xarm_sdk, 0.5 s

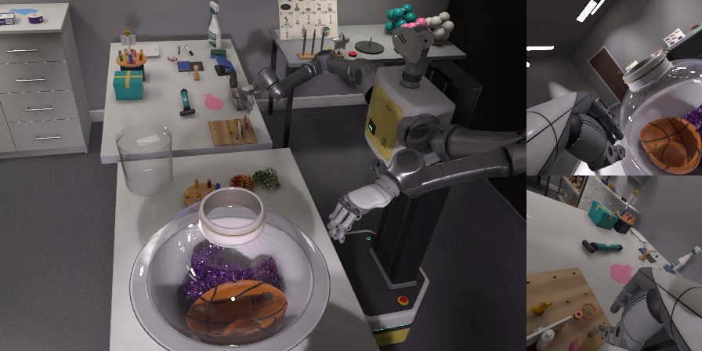R 503 -566 96, 2 -3 -100, 50 -87 3, 13, tips 15 30 135, 16 72 136, 7 47 80, -11 43 71. L 505 551 397, 39 15 -91, -85 -31 -42, 8, tips 17 -38 134, 25 -62 136, 7 -63 135, -12 -64 131. Base. Camera 908 1290 1204, -21 -76 -62, -97 23 5
right.set_servo_cartesian([502.9, -565.7, 95.7, 178.0, 0.0, 29.7])
right.set_gripper_position(106)
right.move_thumb(15.1, 30.1, 134.6)
right.move_index(16.3, 71.8, 135.6)
right.move_middle(7.0, 46.7, 80.3)
right.move_ring(-10.7, 43.5, 71.5)
left.set_servo_cartesian([505.0, 550.8, 397.0, -155.1, 0.3, -70.1])
left.set_gripper_position(65)
left.move_thumb(16.5, -38.5, 134.3)
left.move_index(24.6, -62.2, 135.6)
left.move_middle(6.5, -62.9, 135.5)
left.move_ring(-11.6, -63.6, 131.1)
base.move(0.0, 0.0, 0.0)

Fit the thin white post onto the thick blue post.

right.set_servo_cartesian([502.7, -565.5, 70.7, 177.9, 0.1, 29.7])
right.set_gripper_position(105)
right.move_thumb(14.7, 30.0, 134.6)
right.move_index(15.8, 72.5, 135.7)
right.move_middle(6.9, 46.7, 80.4)
left.set_servo_cartesian([504.6, 550.9, 397.2, -155.1, 0.3, -70.1])
left.set_gripper_position(67)
left.move_thumb(16.5, -38.4, 134.3)
left.move_index(25.0, -63.0, 135.6)
left.move_middle(6.6, -62.8, 135.2)
left.move_ring(-11.6, -63.5, 131.1)
